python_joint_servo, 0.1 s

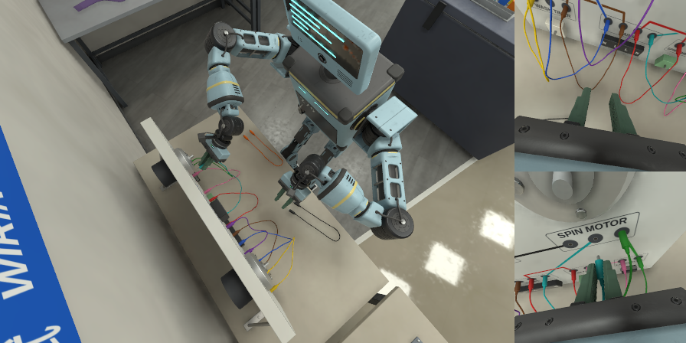R joints 141 18 -122 98 62 -58 93, 637 -81 274, 74 -1 -67, -1 -100 0, 12. L joints 107 54 -78 133 60 -92 79, 475 218 242, 56 3 -83, 5 -100 0, 30. Torso joints 446. Base. Camera 681 352 1133, -22 -30 -93, -80 60 -1
right.servo_j([2.457, 0.319, -2.130, 1.712, 1.088, -1.008, 1.631])
right.gripper.move(0.012)
left.servo_j([1.870, 0.943, -1.355, 2.318, 1.051, -1.610, 1.372])
left.gripper.move(0.030)
torso.move(0.446)
base.move(0.000, 0.000, 0.000)

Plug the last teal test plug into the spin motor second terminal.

right.servo_j([2.457, 0.320, -2.130, 1.710, 1.089, -1.007, 1.629])
right.gripper.move(0.000)
left.servo_j([1.880, 1.086, -1.295, 2.392, 1.210, -1.624, 1.329])
